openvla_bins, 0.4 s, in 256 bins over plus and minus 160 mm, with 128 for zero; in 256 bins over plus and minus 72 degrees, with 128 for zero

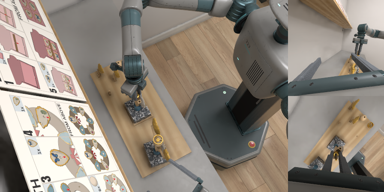R -33 -5 1301, 2 40 92, 53 -78 33, 22. L 61 296 1086, -79 -53 31, 58 -81 8, 128. Base. Camera 1404, -1 -39 -92

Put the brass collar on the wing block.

127 128 128 128 128 127 66 128 128 128 128 128 128 255 128 128 128
